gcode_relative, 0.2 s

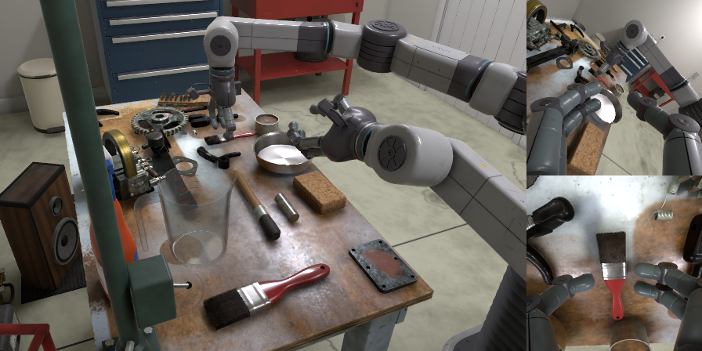R 649 -680 20, 0 1 -100, -2 -100 -1, 41, tips 0 -30 130, 12 29 130, -12 29 131. L 612 -330 218, 10 -97 -23, -76 -23 61, 30, tips 0 24 145, 12 -23 147, -12 -23 147. Camera 968 273 572, -34 -75 -56, -92 40 3

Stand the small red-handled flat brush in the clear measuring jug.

T1 G91 G1 X0.0 Y0.6 Z-2.5 A-0.4 B0.3 C0.5 S41.6
T2 G91 G1 X0.0 Y0.0 Z0.0 A0.0 B0.0 C0.0 S29.6
